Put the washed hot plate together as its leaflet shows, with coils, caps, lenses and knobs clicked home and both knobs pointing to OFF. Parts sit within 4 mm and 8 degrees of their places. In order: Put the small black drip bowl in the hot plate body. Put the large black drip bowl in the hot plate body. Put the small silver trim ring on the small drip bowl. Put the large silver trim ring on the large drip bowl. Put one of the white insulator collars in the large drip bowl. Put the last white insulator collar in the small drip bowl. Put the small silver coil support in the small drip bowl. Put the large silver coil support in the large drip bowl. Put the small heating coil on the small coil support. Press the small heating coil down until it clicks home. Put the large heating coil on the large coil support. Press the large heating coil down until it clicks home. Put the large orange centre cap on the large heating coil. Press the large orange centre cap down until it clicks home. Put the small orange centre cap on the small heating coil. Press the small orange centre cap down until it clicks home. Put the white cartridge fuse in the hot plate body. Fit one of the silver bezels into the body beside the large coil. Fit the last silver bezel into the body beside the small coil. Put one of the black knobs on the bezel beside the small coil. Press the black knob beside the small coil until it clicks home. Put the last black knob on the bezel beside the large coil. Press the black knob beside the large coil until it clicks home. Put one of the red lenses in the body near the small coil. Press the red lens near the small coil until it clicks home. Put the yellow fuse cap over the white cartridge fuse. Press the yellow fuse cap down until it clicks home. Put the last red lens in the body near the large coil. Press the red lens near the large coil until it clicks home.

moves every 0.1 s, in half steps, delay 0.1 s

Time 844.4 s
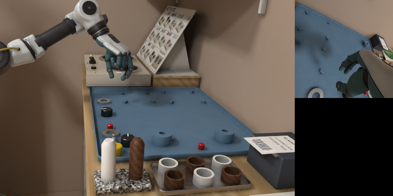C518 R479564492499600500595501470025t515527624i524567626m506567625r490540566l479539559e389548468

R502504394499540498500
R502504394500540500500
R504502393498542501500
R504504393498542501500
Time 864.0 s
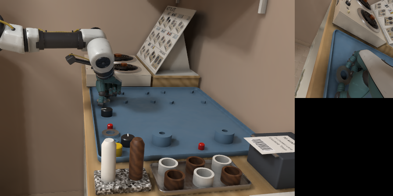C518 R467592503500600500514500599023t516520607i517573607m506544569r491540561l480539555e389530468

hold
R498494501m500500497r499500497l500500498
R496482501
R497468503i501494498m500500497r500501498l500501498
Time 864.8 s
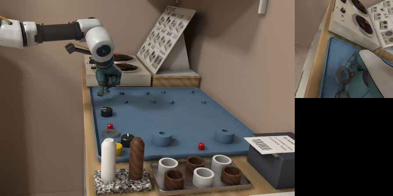C518 R466581507500600500516500599023t516520607i517573607m506544564r490541557l479541551e388527462

R477442583500508500500
R475450598500508500500
R474462607500508500500
R472470609500510500500
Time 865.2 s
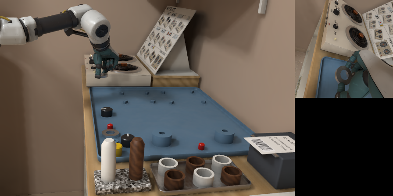C518 R462572525500600500522500598024t516520607i517573607m506545562r490542556l478541551e388532467

R470474610500510500500
R470478610500510500500
R471484612500508500500
R471488612500508500500
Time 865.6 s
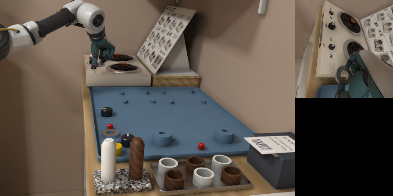C518 R456568547500600500529500596024t516520607i517573607m506545562r490542556l478541551e385541485

R469490614500508500500
R469490612500510500500
R470490610499510498500
R470490610499510498500
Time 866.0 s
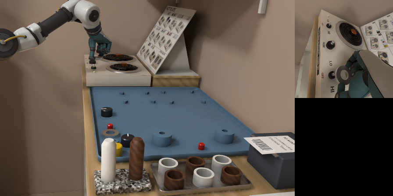C518 R450567570500600500535500594024t516520607i517573607m506545562r490542556l478541551e380546509

R471492612499508498500
R469490612500508500500
R468490610502508499500
R470492610501510498500
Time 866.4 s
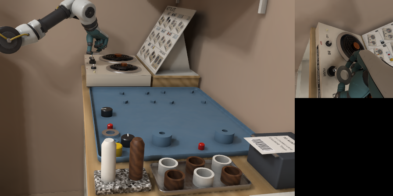C518 R444566592499600500540500591024t516520607i517573607m506545562r490542556l478541551e373544531

R473496603499510498500
R474498594500508500500
R478506579500506500500
R482514561
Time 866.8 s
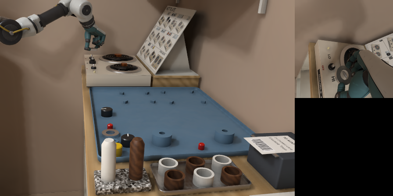C518 R440566611499600500546501589024t516520607i517573607m506545562r490542556l478541551e368537545

R487520537501504498500
R491522519
R495516504
R496504501500500500500
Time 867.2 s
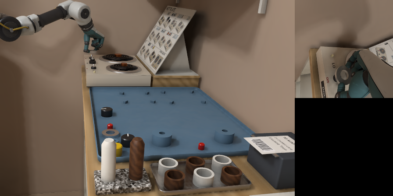C518 R438571617500600500547500588024t516520607i517573607m506545562r490542556l478541551e366537548

hold
hold
hold
R498508499
R498520499501500502500
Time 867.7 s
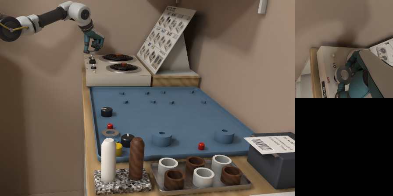C518 R438571617500600500547500588024t516520607i517573607m506545562r490542556l478541551e366536548

R498524499
R498516501
R498510499
R498508499
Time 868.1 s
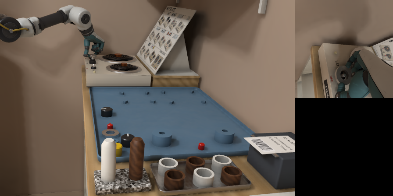C518 R438576616499600500547501588024t516520607i517573607m506545562r490542556l478541551e366537547

R498506501
R496506501
R496502501
hold
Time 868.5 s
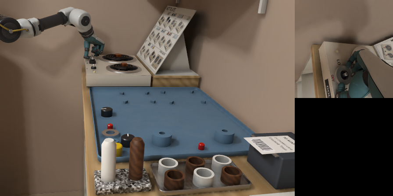C518 R438578616499600500547500588024t516520607i517573607m506545562r490542556l478541551e366537547

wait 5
R496496499
hold
hold
hold
Rt501503499i500497499
Rt500499500i500499500
R498494501t499498500i500502500
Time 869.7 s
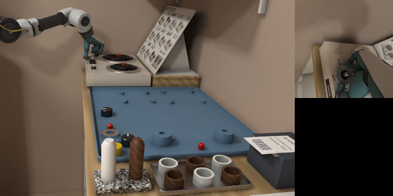C518 R438578616499600500547500588024t517520607i517573607m506545562r490542556l478541551e366538547

Rt498496501i500504500
Rt498495502i499506502m500499503r500499502l500499501
Rt500496502m500498507r500497503l501497503
Ri499502501m500498507r500499506l501498505
